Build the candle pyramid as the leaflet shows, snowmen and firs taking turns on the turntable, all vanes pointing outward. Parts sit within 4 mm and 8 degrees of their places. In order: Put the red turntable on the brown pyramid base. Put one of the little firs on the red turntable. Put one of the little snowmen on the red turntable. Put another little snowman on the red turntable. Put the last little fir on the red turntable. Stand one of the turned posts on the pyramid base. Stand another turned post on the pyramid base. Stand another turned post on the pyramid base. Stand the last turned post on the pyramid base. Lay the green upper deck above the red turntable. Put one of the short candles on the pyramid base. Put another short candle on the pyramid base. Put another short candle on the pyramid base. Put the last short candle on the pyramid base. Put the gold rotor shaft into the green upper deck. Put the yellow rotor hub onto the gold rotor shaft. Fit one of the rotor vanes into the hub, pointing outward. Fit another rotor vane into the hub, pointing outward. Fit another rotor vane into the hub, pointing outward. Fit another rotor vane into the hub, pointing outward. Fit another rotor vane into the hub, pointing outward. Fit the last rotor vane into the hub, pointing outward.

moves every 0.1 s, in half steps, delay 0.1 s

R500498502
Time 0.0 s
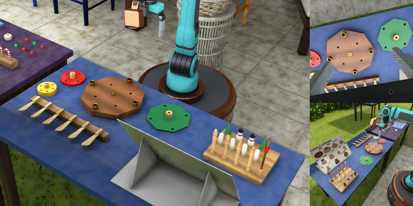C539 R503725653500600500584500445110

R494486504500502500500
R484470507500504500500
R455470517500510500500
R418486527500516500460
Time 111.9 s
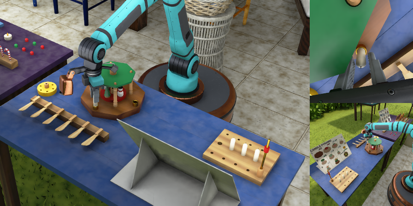C539 R451786617501600501543500410025

R502484502
R502458502
R512428493500508500500
R529406480500518500500
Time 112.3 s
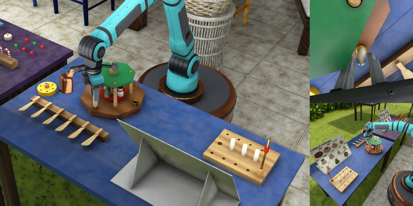C539 R451783617501600501543500410025

R560410461500530500500
R595426443500540500500
R624452433500548500509
R642472430500550500500
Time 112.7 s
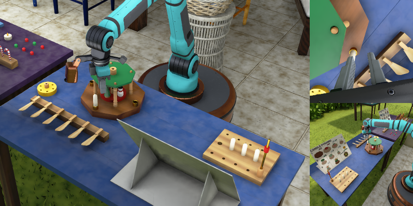C539 R462769610501600500526500403026

R650486432500550500500
R654494437500548500500
R656500441498550500500
R657504445498550500500
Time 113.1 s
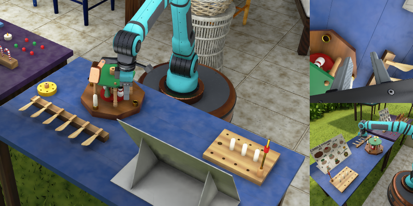C539 R487766598500600500496500400034

R657506447498550498500
R657508449500548498500
R657508451500548498500
R657506451500548498500
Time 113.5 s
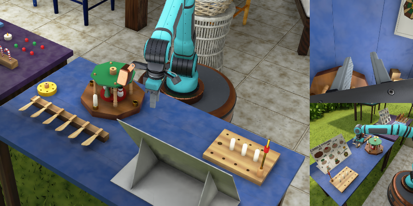C539 R514768589500600500467500406034

R659504451500550498500
R657504451500550498500
R657504451500550500500
R657504451498550500500
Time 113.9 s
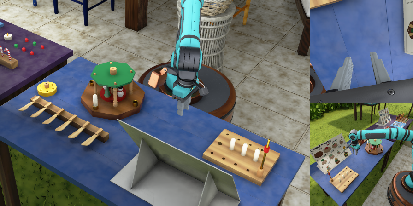C539 R541769580500600500441500420034

R657506449498548498500
R657512449498548498500
R647524450500546498500
R635544456500542498500
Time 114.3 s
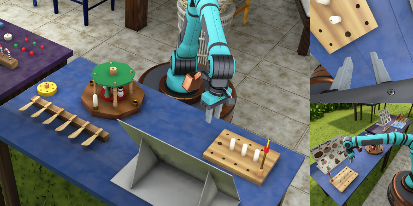C539 R568771571499600500420499440034

R604556464500532498500
R567558478500522498500
R533544490
R512524497
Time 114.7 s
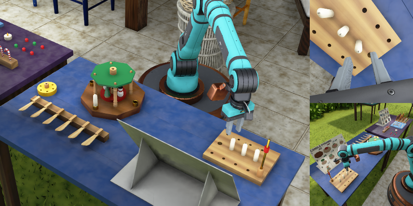C539 R586781565499600500410500457034

hold
R500500502
hold
hold
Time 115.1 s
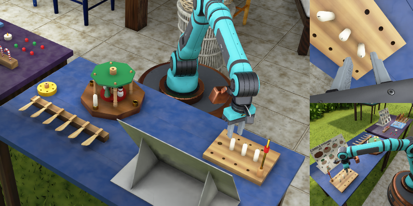C539 R586782565500600500410500457034

hold
hold
R498496502
R498496504
hold
R498496504
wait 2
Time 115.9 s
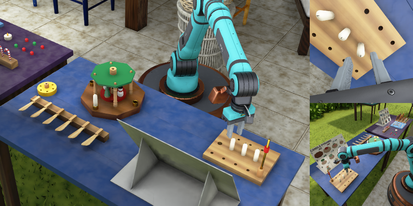C539 R586782565500600500410500457034

R500512504
R500526504
R500540504
R500544504
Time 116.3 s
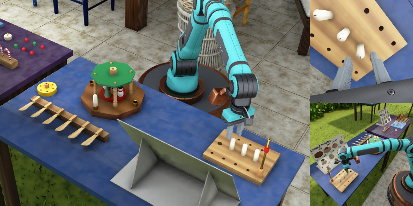C539 R586785565500600500410500457034

R500538502
R500528502
R500514502
R500504504498500500466
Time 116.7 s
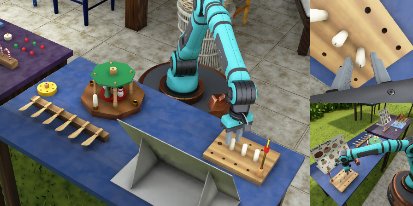C539 R586792565500600500410500457034

hold
hold
hold
R500494502
R500478502
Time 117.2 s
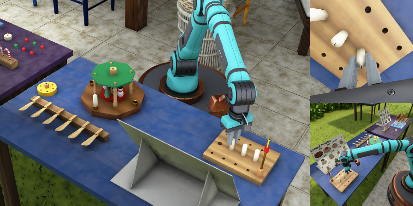C539 R586792566500600499410500457016

R498458502
R492430508
R479412517
R450408539500502500500
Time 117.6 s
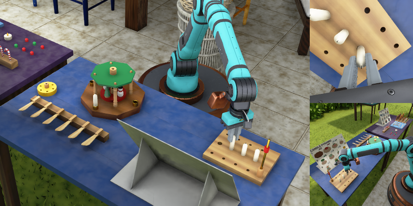C539 R586787566500600500410500457016

R416414563
R387428582
R371438591
R367450593
